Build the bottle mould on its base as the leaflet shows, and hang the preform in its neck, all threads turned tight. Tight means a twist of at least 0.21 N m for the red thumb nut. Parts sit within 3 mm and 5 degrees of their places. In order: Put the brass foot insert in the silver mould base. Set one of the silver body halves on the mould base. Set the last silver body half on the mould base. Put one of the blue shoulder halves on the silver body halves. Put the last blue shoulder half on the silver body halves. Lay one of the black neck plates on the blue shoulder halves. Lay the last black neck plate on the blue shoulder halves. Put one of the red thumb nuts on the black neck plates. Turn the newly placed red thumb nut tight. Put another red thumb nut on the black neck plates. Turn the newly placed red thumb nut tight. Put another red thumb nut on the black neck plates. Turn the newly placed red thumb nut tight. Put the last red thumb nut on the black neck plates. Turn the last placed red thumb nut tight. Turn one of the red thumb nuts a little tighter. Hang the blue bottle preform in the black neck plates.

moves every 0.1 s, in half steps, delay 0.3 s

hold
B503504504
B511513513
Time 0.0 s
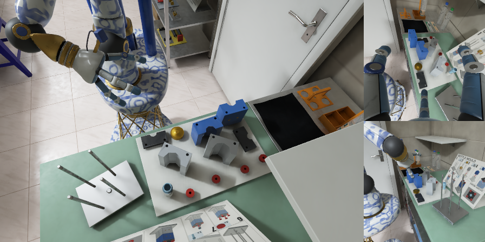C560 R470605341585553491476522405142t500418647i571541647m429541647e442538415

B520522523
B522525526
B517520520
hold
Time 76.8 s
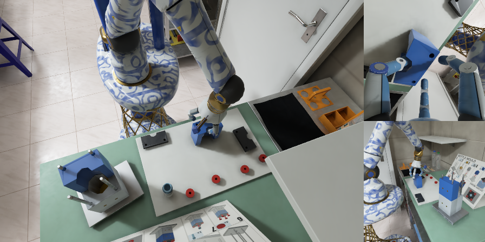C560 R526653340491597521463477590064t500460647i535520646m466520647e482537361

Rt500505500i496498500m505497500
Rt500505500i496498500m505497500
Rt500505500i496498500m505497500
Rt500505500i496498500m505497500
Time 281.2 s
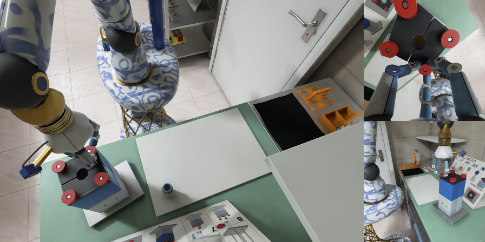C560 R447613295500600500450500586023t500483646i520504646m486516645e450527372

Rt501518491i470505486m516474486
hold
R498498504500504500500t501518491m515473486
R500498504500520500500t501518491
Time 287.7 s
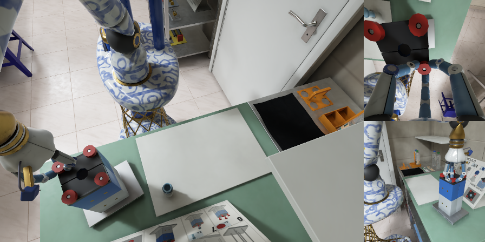C560 R431613285500600501400500505023t500480646i518508646m485512646e443532362

Rt500522488i469490481m521479483
hold
Ri468491481m520478483
R497498497500506500500
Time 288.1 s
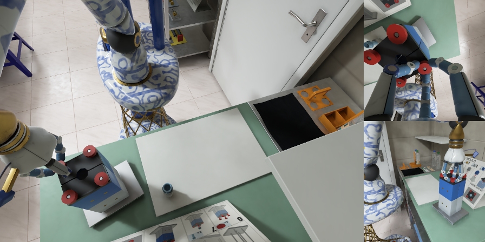C560 R432613285500600500415500552022t500481646i520506646m487512645e444532362

R497498497500532500500i467492480m520477482
R497498497500552500500
R497498497499540502500i467493480m519476482
hold
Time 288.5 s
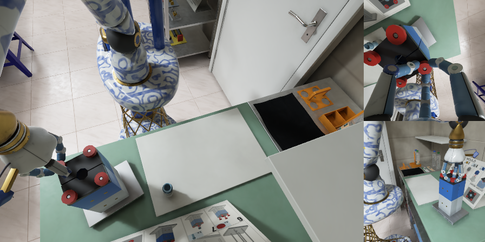C560 R432613285500600500417500556022t500481646i520506646m487512646e444532362

hold
Rt501522488i466493480m519477483
Rt501517492i474491486m517486489
Rt500506498i490498497m505494497
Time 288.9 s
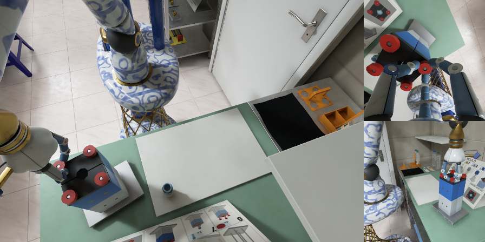C560 R432613285500600500431500573022t500481646i520506646m487510645e445531362

Rt500499500i501500500m500501500
Rt500499500i501501500m499500500
Rt500498500i501501500m498500500
Rt500499499i502502499m499500499
Rt500495499i504504500m495502499
Rt500491500i505506500m491503500
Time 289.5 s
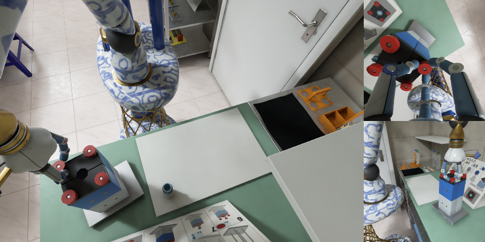C560 R432613285500600500432500573027t500478647i522507647m484512646e445531362

Ri503506500m490503500
Rt500496501m494502501
Ri500503500
Rt500501500
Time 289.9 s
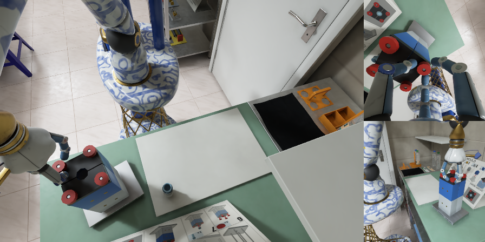C560 R431613285500600500432500573039t500472646i525511646m478514646e445531362

Rm500499500
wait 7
R500478500498500499500
R509456500494494499500t500502500i499499500m502499500
R539444500474476500500t500505499i494496498m507496498
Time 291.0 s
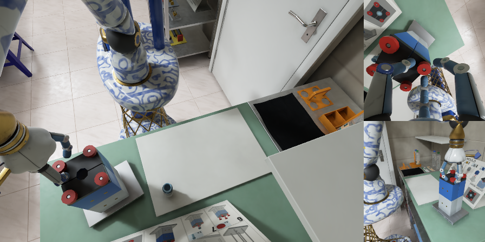C560 R431613285500600500432500573044t500470646i525515646m474515646e445531362

R574446500458454501500t500502500i499499500m502499500
R605466500457438508500t500506498i492496497m508496497
R622494497467428516500t500499500i502501501m498501501
R625522494480426520500t500498501
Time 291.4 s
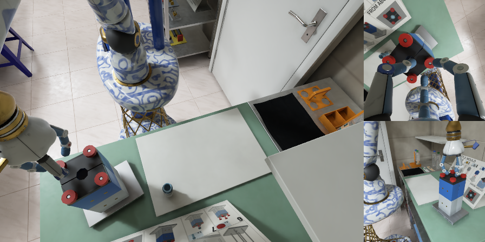C560 R437604284501599487423509563037t500473646i523513646m477513646e447529368

R623540493493428521500
R617556492503432519500
R608570493508436517500
R595584493508442512500e505520428
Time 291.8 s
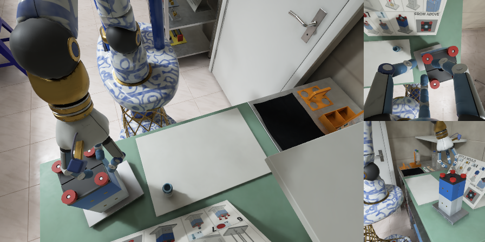C560 R459604283502595468402509520036t500474646i522513646m478513646e453525381

R583596495509450508500e504528421
R561602496509464504500
R541602496506474501500
R521582498503486497500
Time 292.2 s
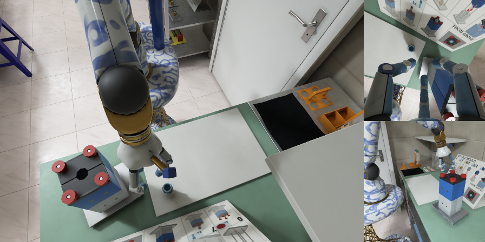C560 R485621282504597474405495468039t500472647i524513646m476513646e455528369

R506558501
R499530502501500498500
R500510500500500500500
R498500499
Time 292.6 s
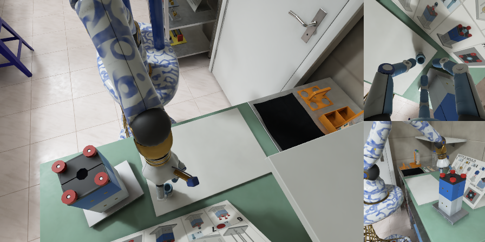C560 R493640281507598480412496452039t500472647i524514646m476513646e457535355

hold
hold
R500498500
R503504499507500503500
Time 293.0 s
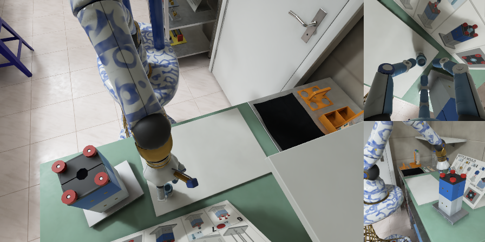C560 R493643281507598480412496452039t500472647i524514646m476513646e458536353

R503514497519500506500
R505526498526498509500
R505532498525498509500
R503536499517500505500t500506500i496498500m504498500
R501534498
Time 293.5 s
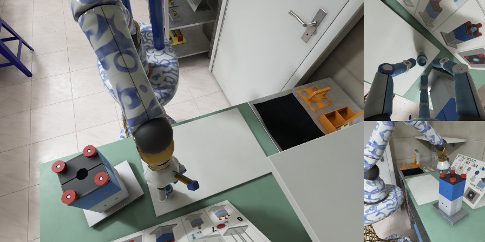C560 R493644281504599487412497452040t500472647i524514646m476513646e458538349

R501526498502500501500t500506500m504498500
Rt500506500i496498500m504498500
Rt500506500i496498500m504498500
Rt500506500i496498500m504498500
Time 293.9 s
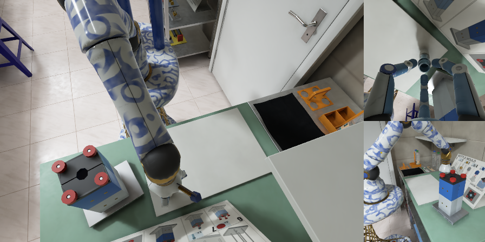C560 R494652281500600500413500451034t500476647i522512646m478512647e460545341

R499500502t500506500i496498500m504498500
Rt500502500i499500500m501499500
Rt500505497i493496497m507496497
Rt500510494i487492493m513492492
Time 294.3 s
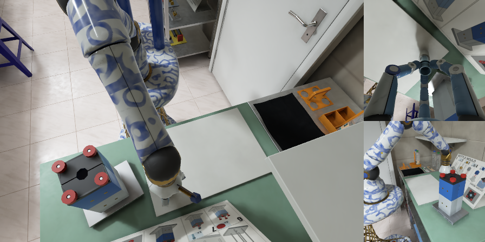C560 R494653281500600500413500451023t500482647i518510647m482510647e461546340

Rt500513493i483490491m517490490
hold
Ri484491491
hold
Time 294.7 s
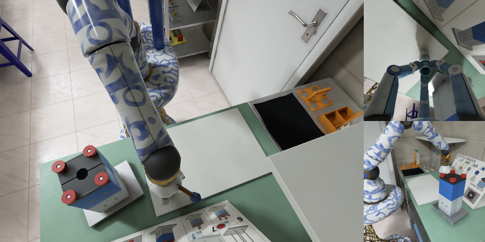C560 R494653281500600500413500451020t500484646i517510646m483510647e461546340

hold
hold
R500476500
R500448500
R500414500e487474529
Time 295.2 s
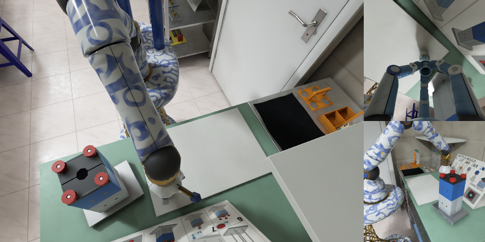C560 R494653281500600500413500451019t500485646i516510646m484509646e461546340

R498390499
R495374502498496499500
R488366508496488500500
R466372522489470500500
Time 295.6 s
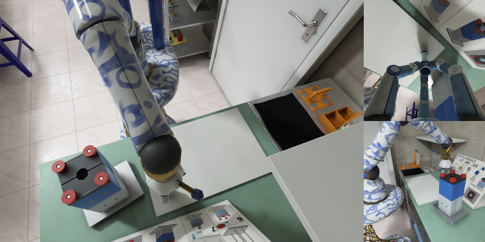C560 R494640281500600499413500451019t500485646i516510646m484509646e459542344

R441384535484450502500
R423398541482434505500
R412408536483422508500
R409422523489416510500
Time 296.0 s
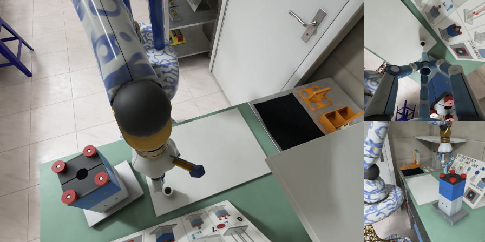C560 R489612284501600493422496438019t500485646i516510646m484509646e456533358

R407432512494414513500t500511494m516492491
R408442497502414516500
R410450482506416516500
R412464466513416515500
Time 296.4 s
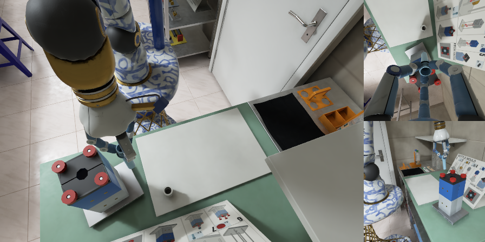C560 R470594291503598483469485406019t500485646i516510646m484509646e453526379

R418480458517420512500
R439504460518438508500
R462520472515460505500
R482518486509480504500
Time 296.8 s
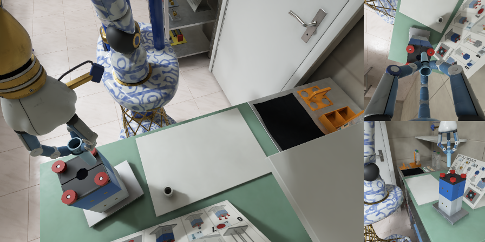C560 R452584286502600491532490406019t500485646i517509646m484509646e449527375

R493508495
hold
hold
R501516503496500498500
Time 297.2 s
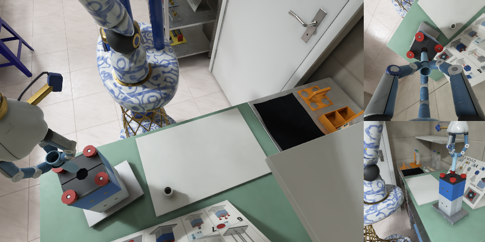C560 R444586281500600500555500417019t500485646i517509646m484509646e443532362

R500536504493500497500
R500552504492500499500
R499560502
R500568500e491500500
